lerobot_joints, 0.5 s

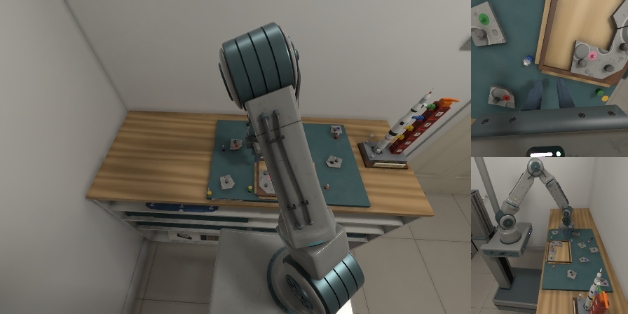R joints -40 38 -28 118 34 32 56, 481 127 80, 0 0 -100, -93 -36 0, 24. Torso joints 535. Base. Camera -5 157 756, 57 6 -82, 10 -99 0
{"j1.pos": -39.8, "j2.pos": 38.2, "j3.pos": -28.4, "j4.pos": 118.1, "j5.pos": 33.6, "j6.pos": 32.0, "j7.pos": 56.4, "grip.pos": 22, "t1.pos": 535.0, "forward.pos": 0.0, "left.pos": 0.0, "turn_left.pos": 0.0}

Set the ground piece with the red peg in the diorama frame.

{"j1.pos": -33.1, "j2.pos": 47.5, "j3.pos": -15.9, "j4.pos": 92.3, "j5.pos": 18.0, "j6.pos": 43.1, "j7.pos": 25.1, "grip.pos": 22, "t1.pos": 535.0, "forward.pos": 0.0, "left.pos": 0.0, "turn_left.pos": 0.0}
